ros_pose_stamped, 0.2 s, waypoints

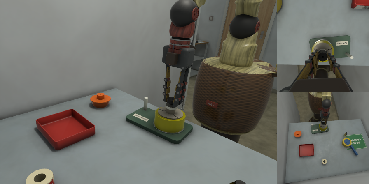R 564 13 131, 0 0 -100, 11 -99 0, 33. Base. Camera 1083 379 396, -64 -67 -37, -74 67 6
pose: {position: {x: 0.5642, y: 0.0134, z: 0.1313}, orientation: {x: 0.998, y: 0.057, z: 0.000, w: 0.000}}
gripper: {position: 0.0332}
base: {forward: 0.0000, left: 0.0000, turn_left: 0.000}

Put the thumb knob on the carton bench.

pose: {position: {x: 0.5633, y: 0.0130, z: 0.1330}, orientation: {x: 0.959, y: 0.284, z: -0.001, w: 0.001}}
gripper: {position: 0.0237}
base: {forward: 0.0006, left: 0.0002, turn_left: 0.000}
